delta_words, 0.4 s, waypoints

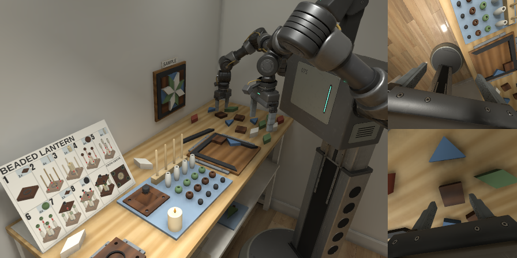R 196 719 1644, 0 100 0, 76 0 65, 73. L 254 446 914, 0 100 0, -31 0 95, 110. Base. Camera 779, 1 47 88, 100 -3 0

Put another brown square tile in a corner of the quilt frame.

R down 34 away 1 L right 0 B500500500
